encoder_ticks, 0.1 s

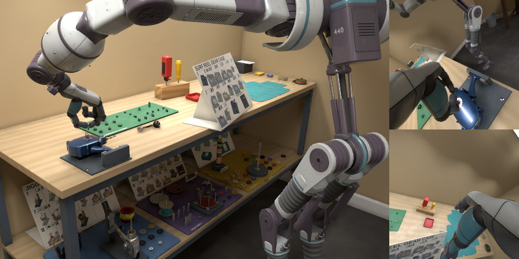R joints 119 21 -63 112 70 -114 81, 597 67 567, 0 0 -100, 100 0 0, 119, tips 21 -14 152, 30 130 154, 6 130 155. L joints 77 106 -92 79 145 -76 -136, 294 791 113, 13 -1 -99, -6 100 -2, 0, tips 24 -45 133, 27 -68 135, 9 -55 80. Torso joints 500. Base. Camera -923 989 584, 83 -42 -37, -44 -90 3
3405,2284,1337,3324,2844,752,2967,119,21,-14,152,30,130,154,6,130,155,2922,3249,997,2950,3697,1185,505,0,24,-45,133,27,-68,135,9,-55,80,500,0,0,2048

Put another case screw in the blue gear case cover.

3404,2284,1336,3323,2844,752,2966,119,21,-14,152,30,130,154,6,130,155,2917,3239,965,2893,3716,1163,458,0,25,-49,131,28,-66,134,9,-55,79,500,0,0,2048
